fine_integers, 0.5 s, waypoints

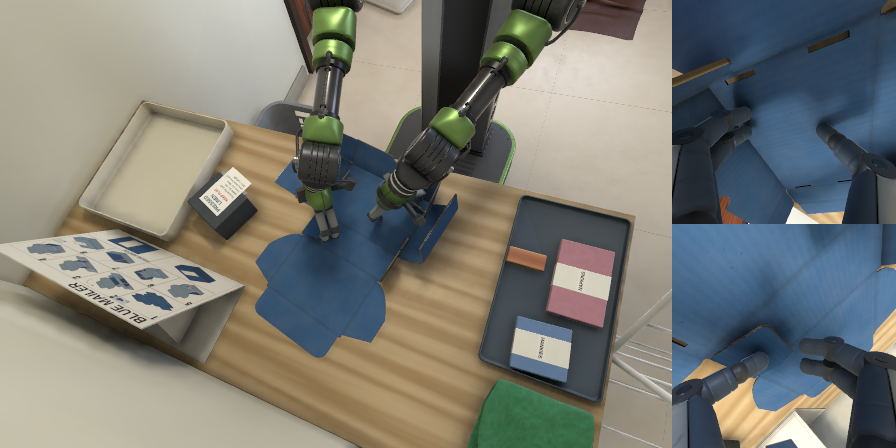R 618 -97 30, 42 16 -89, 58 71 40, 29, tips 0 -24 130, 12 23 131, -12 23 131. L 501 31 20, -12 -13 -98, 82 -58 -2, 71, tips 0 45 144, 12 -43 145, -12 -43 145. Base. Camera 856 230 884, -28 -33 -90, -43 88 -19
61751,-9691,3002,9809,25744,4341,2947,0,-2393,12971,1151,2256,13062,-1151,2270,13066,50074,3089,1955,27249,14103,-2600,7056,0,4462,14431,1151,-4320,14500,-1151,-4287,14545,0,0,0

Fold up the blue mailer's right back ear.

60036,-11968,8818,10716,25348,4669,3045,0,-2417,12988,1152,2271,13018,-1151,2285,13022,49837,3218,667,27372,14120,-2808,7671,0,5131,14442,1152,-4155,14644,-1151,-4258,14552,-1,0,1
